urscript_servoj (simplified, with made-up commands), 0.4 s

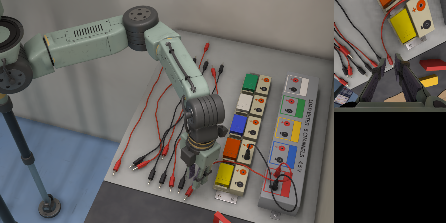R joints -22 93 83 94 -97 -96 68, 700 -236 59, -5 -4 -100, 63 -78 0, 22. Torso joints 615. Base. Camera 621 -873 1084, 1 64 -77, 100 -2 -1
servoj([-0.3900, 1.6272, 1.4441, 1.6489, -1.6964, -1.6687, 1.1856])
rq_move(209)
set_torso([0.615])
set_base([0.000, 0.000, 0.0000])

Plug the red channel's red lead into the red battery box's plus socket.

servoj([-0.4061, 1.6207, 1.4805, 1.6909, -1.6708, -1.6178, 0.8601])
set_base([0.000, 0.000, -0.0001])
